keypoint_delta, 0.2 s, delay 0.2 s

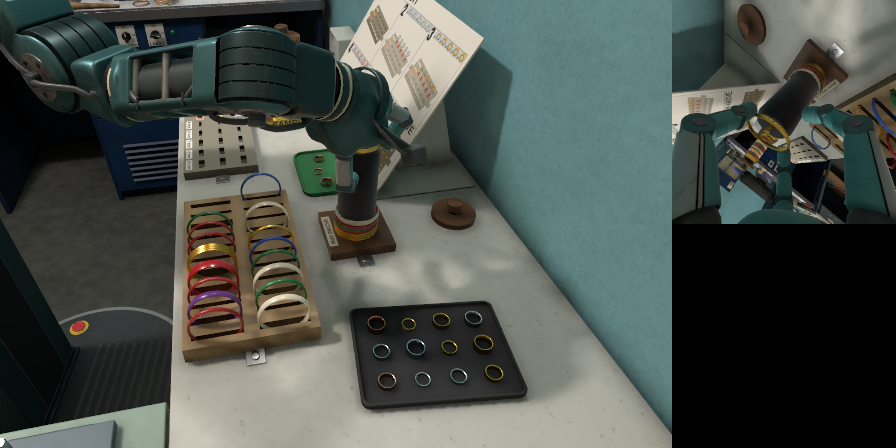R 30 340 552, 13 82 56, -93 29 -22, 64, tips 0 -44 153, 29 17 151, -38 22 152. Base. Camera 1325, 1 64 77, 100 -1 0

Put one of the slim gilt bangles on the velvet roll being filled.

R499537505489508489516499496t500508499i500500500m510494498
